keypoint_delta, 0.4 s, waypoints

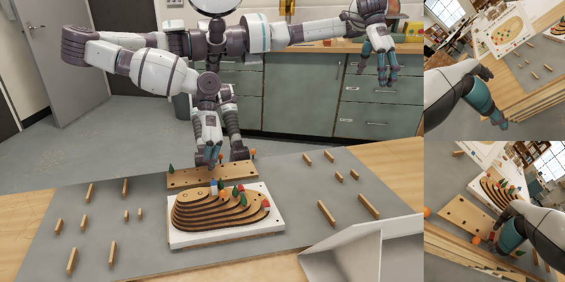R -39 560 810, -18 98 -2, 10 0 -99, 21, tips 21 29 153, 23 87 154, 9 54 93. L 544 353 989, 0 100 0, -15 0 99, 119, tips 21 14 152, 30 -130 154, 6 -130 154. Base. Camera 1393, -3 51 86, 100 6 0

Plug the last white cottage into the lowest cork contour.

R499503502501501498501501498t500500500i500500500m500500500 L500499500 B500500500
